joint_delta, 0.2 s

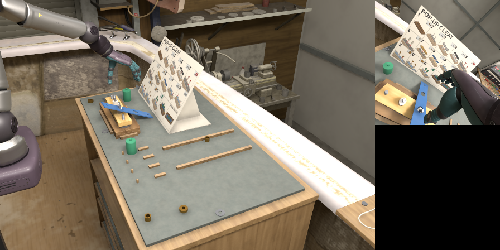R joints -71 23 -46 100 -5 32 36, 518 249 206, 0 0 -100, 100 -1 0, 94, tips 15 -8 124, 21 99 126, 4 102 125, -12 103 122, -28 98 106. Torso joints 706. Base. Camera 198 -1053 792, 36 77 -52, 91 -42 0

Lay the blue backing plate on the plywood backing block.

R627455614514585454314477t500514500i500490499m500488500r500488500l500495502 B500500500
